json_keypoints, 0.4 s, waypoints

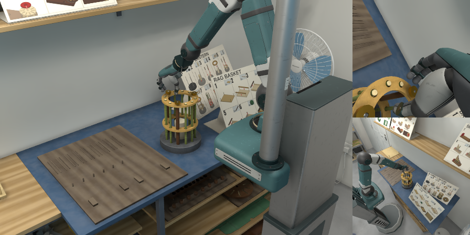R 558 27 1119, 9 -18 -98, 96 28 3, 50, tips 15 14 124, 21 79 125, 4 80 126. Base. Camera -541 906 1764, 67 -56 -48, -65 -76 -2
{"arm": {"points": [547.7, 48.4, 1237.0, 524.5, 17.1, 1118.2, 591.8, 37.1, 1120.6], "thumb": [15.1, 14.3, 124.4], "index": [20.8, 79.3, 125.4], "middle": [4.5, 79.9, 125.5]}, "base": [0.0, 0.0, 0.000]}

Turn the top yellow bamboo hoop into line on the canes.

{"arm": {"points": [564.4, 68.0, 1220.8, 552.3, 14.9, 1107.9, 616.1, 49.0, 1108.2], "thumb": [15.1, 12.9, 124.4], "index": [20.7, 80.5, 125.4], "middle": [4.5, 80.9, 125.5]}, "base": [-0.1, 0.0, 0.000]}
